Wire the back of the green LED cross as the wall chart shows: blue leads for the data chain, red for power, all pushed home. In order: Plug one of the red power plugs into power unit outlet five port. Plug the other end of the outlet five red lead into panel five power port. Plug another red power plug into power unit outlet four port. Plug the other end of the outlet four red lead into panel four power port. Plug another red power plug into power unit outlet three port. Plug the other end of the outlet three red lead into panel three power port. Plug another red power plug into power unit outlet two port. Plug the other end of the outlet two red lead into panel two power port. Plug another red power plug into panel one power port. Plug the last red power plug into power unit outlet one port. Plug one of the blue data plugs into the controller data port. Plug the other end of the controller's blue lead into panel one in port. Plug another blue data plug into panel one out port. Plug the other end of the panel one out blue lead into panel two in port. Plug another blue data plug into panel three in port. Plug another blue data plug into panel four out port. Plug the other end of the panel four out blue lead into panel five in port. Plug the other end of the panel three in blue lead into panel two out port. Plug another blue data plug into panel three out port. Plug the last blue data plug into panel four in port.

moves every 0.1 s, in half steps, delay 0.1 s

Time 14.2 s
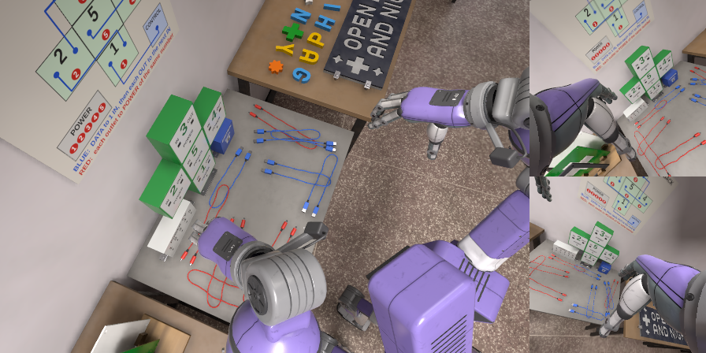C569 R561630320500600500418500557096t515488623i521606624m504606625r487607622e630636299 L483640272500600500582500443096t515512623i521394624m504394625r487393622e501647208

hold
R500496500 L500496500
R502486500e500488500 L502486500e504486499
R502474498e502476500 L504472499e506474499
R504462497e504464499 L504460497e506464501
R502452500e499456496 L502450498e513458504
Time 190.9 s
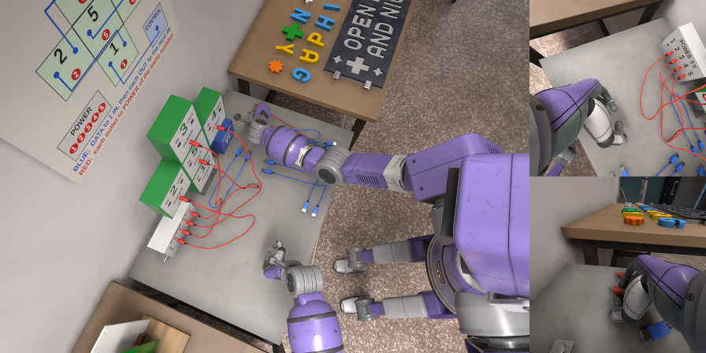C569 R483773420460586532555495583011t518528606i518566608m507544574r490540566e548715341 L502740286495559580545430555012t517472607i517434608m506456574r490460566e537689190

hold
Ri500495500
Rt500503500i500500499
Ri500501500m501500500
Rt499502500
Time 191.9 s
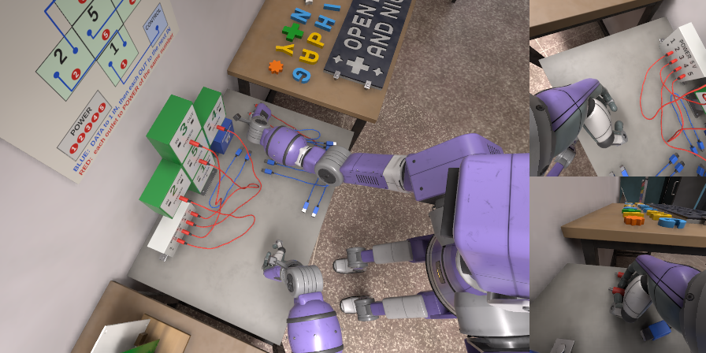C569 R483773420460586532555495583002t518536606i518563608m507543574r490540566e548715341 L502739286495559580545430555012t517472607i517434608m506456574r490460566e537688190

Rt500501500
Rt500498500i500499500
Rt500500498i501496498m500501500
Rt500503497i501493497m500500497r500500497
Rt500507496i501491496
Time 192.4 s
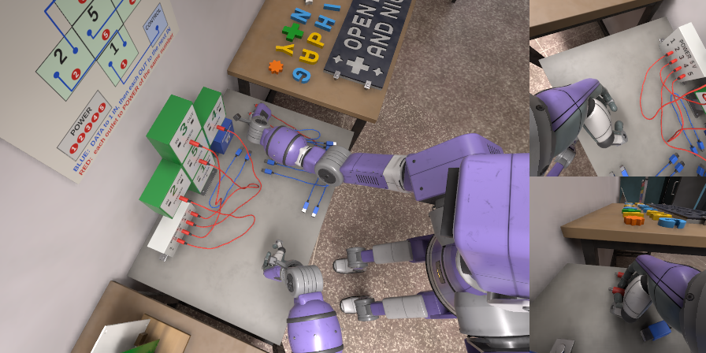C569 R483773420460586532555495583002t518536606i518562608m507543573r490540566e548715341 L502739286495559580545430555012t517472607i517434608m506456574r490460566e537688190

Rt500505498i501495498m500500497r500500497
Rt500504499m500500497r500500497
R500494500t500502500i500499500m500500497
R500482502m500500497r500500497
R503466504m500500497r500501497
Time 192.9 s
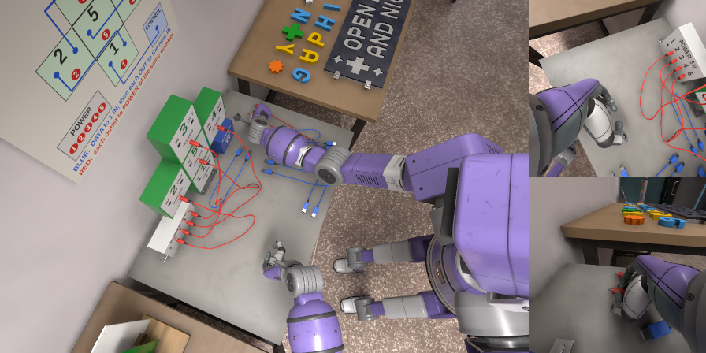C569 R483773420460586531555495583000t518536605i519560607m507543569r490540561e548715341 L502740286495559580545430555012t517472607i517434608m506456574r490460566e537688190

R503456505i500497499m500500497
R503458504
R502470502t500503499m500501499r500501499
R500482502502500498500 L498502500
hold
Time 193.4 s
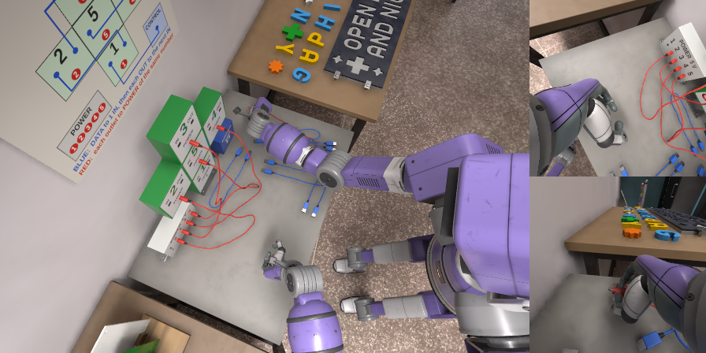C569 R484764421460586531555495583001t518536606i518560608m507544565r490541558e549717339 L502739286495559580545430555012t517472607i517434608m506456574r490460566e537688190

hold
hold
hold
hold
hold
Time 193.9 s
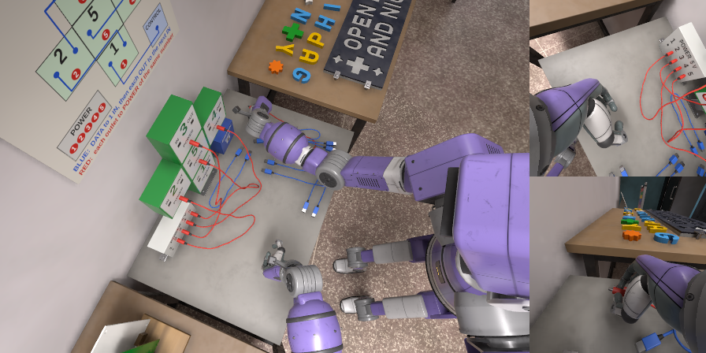C569 R484763421461586532555494583001t518536606i518560608m507544565r490542557e549717339 L501740286495559580545430555012t517472607i517434608m506456574r490460566e537689190

R505480495502500502500 L502502500
R508458490506498501500 L502504498502500500500
R513440483510498500500 L503506495
R514428479512496500500t501504498i501496498m500500499r500501499 L503508495
R514422477512496500500t501505498i501495498 L503510495500498500500
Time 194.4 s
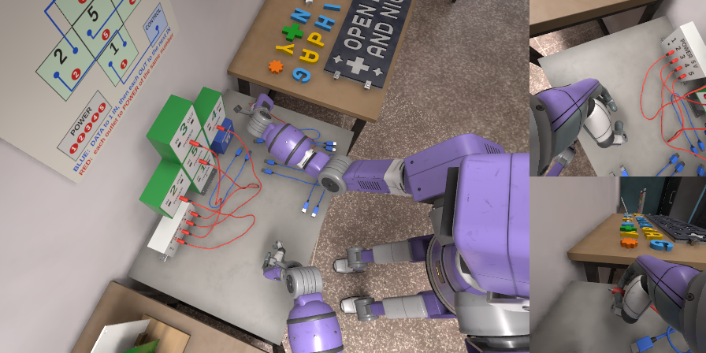C569 R485756419460585535555491583001t518536606i518560608m507544565r490542557e551720335 L502740285495559581545429554012t517472607i517434608m506456574r490460566e537689189

R514422479513496502500t501505497i501494497 L501510496
R516420480515496501500t500506497i501494497m500501499e519516492 L501510496
R516422480512496500500t500507497i501493497e524514509 L503508495
R514422481512496500500r500500499e520510510 L503508495
R512422479512496500500t501507496e511506502 L504510497
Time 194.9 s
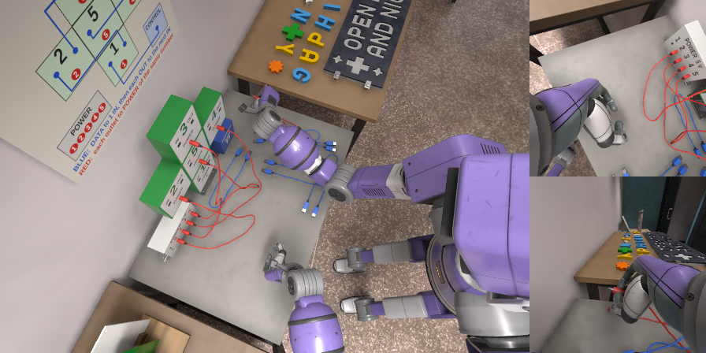C569 R489734414458580543551482584000t518537605i518560607m507545563r490543556e556725332 L503743284494558581545429555012t517472607i517434608m506456574r490460566e538691189

R512420479513494502500t501508496i501493496 L501510496
R514422481513494502500 L501508496
R516420480515494501500 L501508496502500502500
R514422481514496499500t501507497i501493497 L504510497
R514420479512496500500t501504498i501496498m500500499 L504510497
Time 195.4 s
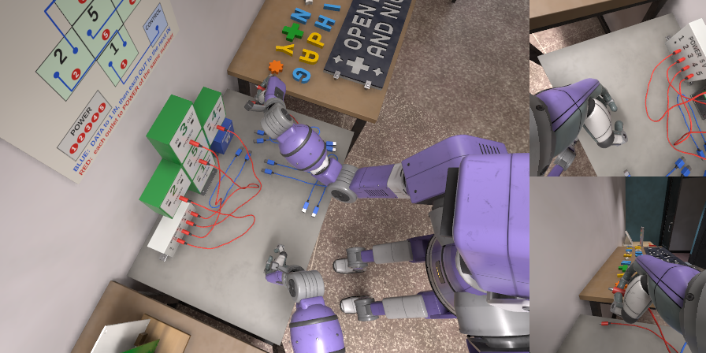C569 R493713409455574550547473584000t518537605i518559607m507545563r490543556e558727332 L503745283494558581545429554012t517472607i517434608m506456574r490460566e539692188

R514420479513494502500t501505498i501495498 L503508495
R516420478513494502500t500503499i500497499e487492496 L503510495500498500500
R514422481513494502500m500499501r500500501 L503510495
R514420481513494502500 L503510495
R514420479513494502500 L503508495
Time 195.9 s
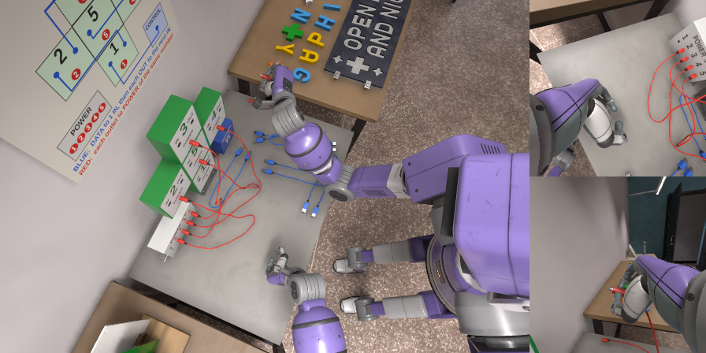C569 R497692403452567556544463582001t518537606i518560608m507545562r490543556e555725331 L504748282493558582544429554012t517472607i517434608m506456574r490460566e541694187

R514420479513494502500 L504508497e511518496
R516420478513494502500 L502508498e514522497
R516420478513492502500 L501510496
R514420481513492502500e478474521 L503510495
R514420479513492502500e474470524 L503510495
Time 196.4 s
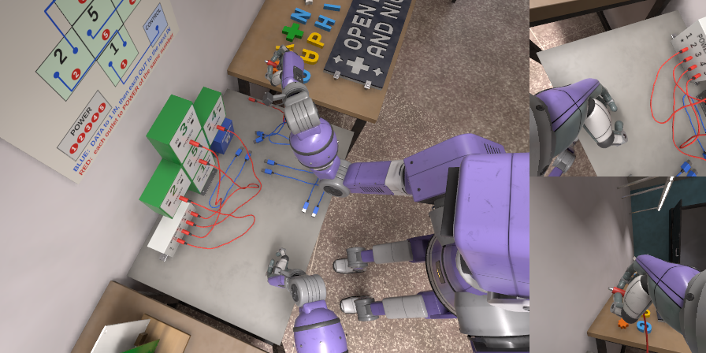C569 R501671398447560560539455580001t518537606i518560608m507544563r490543556e550720334 L504750281493558581544429554012t517472607i517434608m506456574r490460566e543697186

R514420481513494502500 L504508497502500502500
R514420479513494502500 L504508497
R516420478513492502500 L503510495
R516420478513492502500 L503510495500498500500
R514420481513492502500e471452520 L503510495
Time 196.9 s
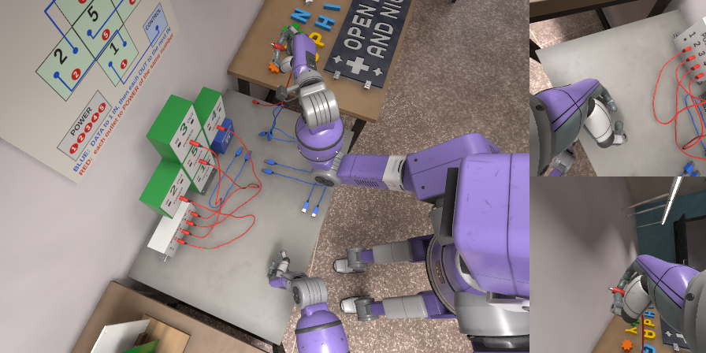C569 R505649392442552563535446577001t518537606i518560608m507544563r490543557e542711339 L505752280493557582545428553012t517472607i517434608m506456574r490460566e544699185

R514420481513492502500e474450522 L502508498
R516420478513492502500e471446518 L501508496e510514498
R514424479511492502500e472446512 L503508495e514520497
R514428481511492502500 L503510495502500500500e516520497
R511444485509494502500 L502506498
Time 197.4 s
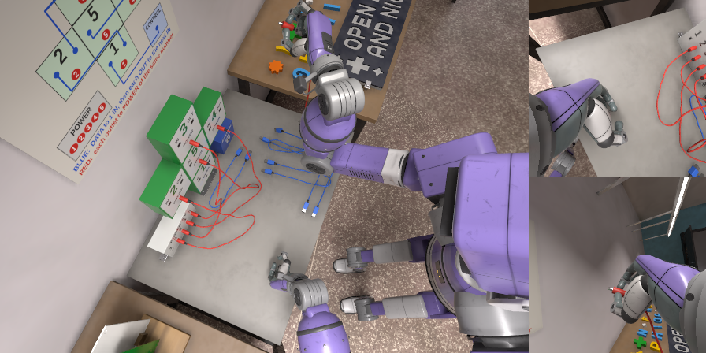C569 R508628387438545564530439573001t518537606i518560608m507544563r490543557e535697343 L506755279492557582544428554012t517472607i517434608m506456574r490460566e546702184

R507464493506496501500
R501482496
hold
R500500500
hold
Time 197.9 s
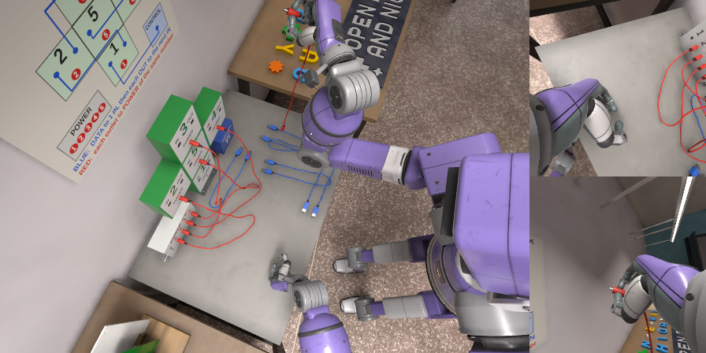C569 R510620385435542564528435571001t518537606i518560608m507544563r490543557e532690344 L506756279492556582544428553012t517472607i517434608m506456574r490460566e548703184

hold
hold
hold
hold
hold
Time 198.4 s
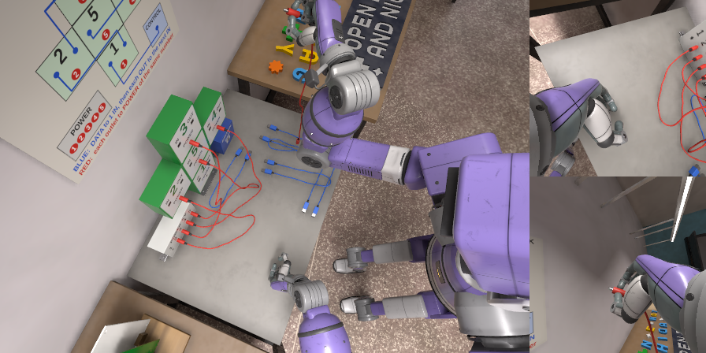C569 R510620385435542564528435571001t518537606i518560608m507544563r490543557e532690344 L506756279492556582544428553012t517472607i517434608m506456574r490460566e548703184

hold
hold
hold
hold
hold
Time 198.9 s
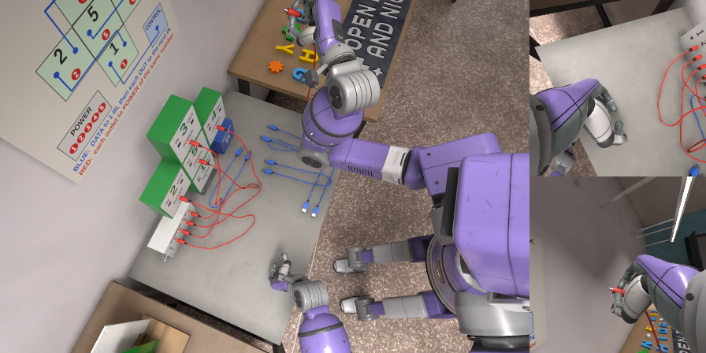C569 R510620385435542564528435571001t518537606i518560608m507544563r490543557e532690344 L506755279492556582544428553012t517472607i517434608m506456574r490460566e548703184

hold
hold
hold
hold
hold
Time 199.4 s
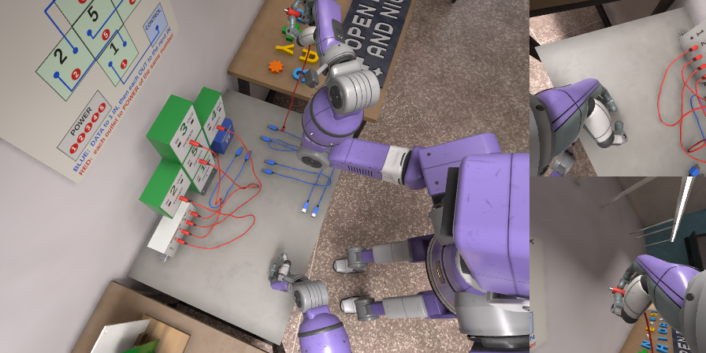C569 R510620385435542564528435571001t518537606i518560608m507544563r490543557e532690344 L506755279492556582544428553012t517472607i517434608m506456574r490460566e548703184

hold
hold
hold
hold
hold
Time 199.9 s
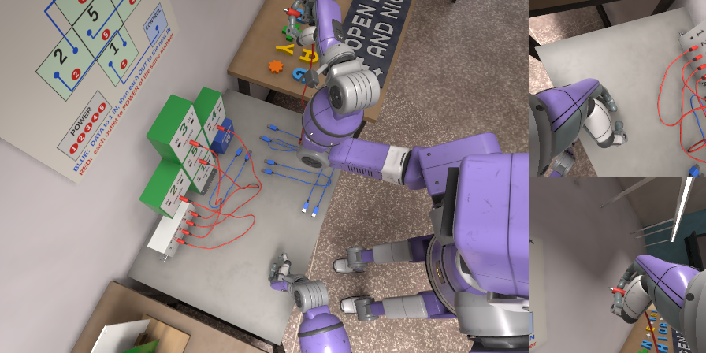C569 R510620385435542564528435571001t518537606i518560608m507544563r490543557e532690344 L506756279492556582544428553012t517472607i517434608m506456574r490460566e548703184

hold
hold
hold
hold
hold
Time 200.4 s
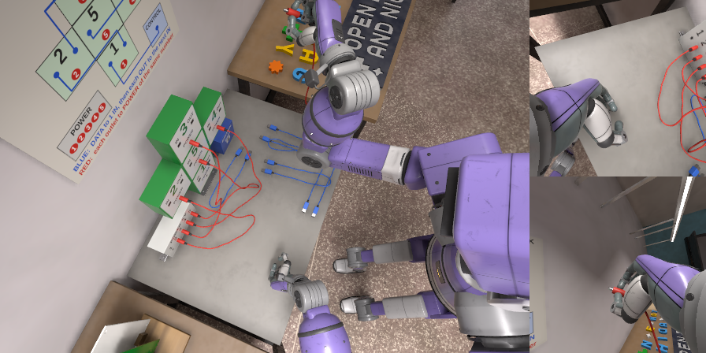C569 R510620385435542564528435571001t518537606i518560608m507544563r490543557e532690344 L506756279492556582544428553012t517472607i517434608m506456574r490460566e548703184

hold
hold
hold
hold
hold
